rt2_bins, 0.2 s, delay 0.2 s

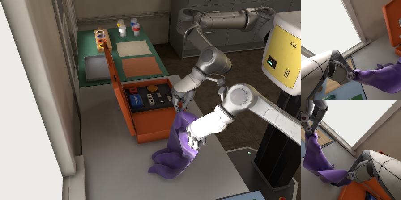R 625 98 278, 1 -5 -100, 100 9 0, 0, tips 18 47 134, 17 62 135, 7 49 68, -11 46 61. L 648 299 286, 0 -6 -100, -100 -5 0, 0, tips 18 -46 134, 18 -57 136, 7 -48 68, -11 -47 60. Base. Camera 943 821 938, -20 -76 -62, -97 25 0

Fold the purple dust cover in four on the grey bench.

0 143 120 151 126 127 125 255 128 128 128 128 128 128 128 128 128 128 128 128 141 131 150 126 129 124 254 128 128 128 128 128 128 128 128 128 128 128 128 128 128 128
